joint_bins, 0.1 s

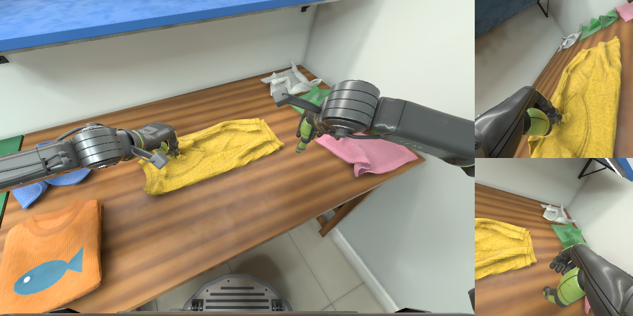R joints 77 48 -72 127 -130 97 -90, 457 -164 104, 4 10 -99, 96 -29 1, 37, tips 15 21 124, 21 73 126, 4 73 125, -13 73 122, -28 75 109. L joints 70 64 -82 128 38 -55 58, 465 180 47, 20 -8 -98, -92 33 -21, 0, tips 15 -44 124, 22 -49 125, 3 -51 127, -13 -47 122, -28 -49 110. Torso joints 304. Base. Head 0 52. Camera 97 0 487, 62 0 -78, 0 -100 0

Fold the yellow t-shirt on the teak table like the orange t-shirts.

128 128 128 128 128 128 128 97 128 128 128 128 128 128 128 128 128 128 128 128 128 128 128 128 128 128 128 129 128 128 0 128 128 128 128 128 128 128 128 128 128 128 128 128 128 128 128 128 128 128 128 128
